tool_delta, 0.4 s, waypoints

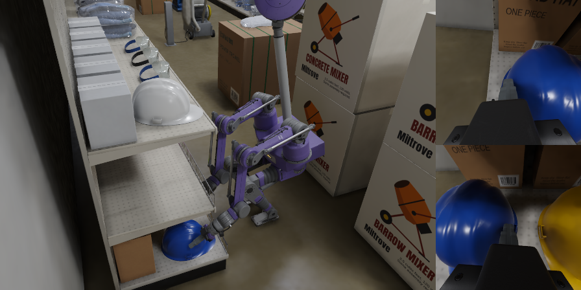R -171 1463 1415, -59 70 -40, -41 17 89, 0. L -118 1463 1223, -74 64 -18, -38 -18 91, 0. Camera 1559, 1 56 83, 100 -2 0

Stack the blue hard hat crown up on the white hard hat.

R512480492502500501500 L513501490496499500501
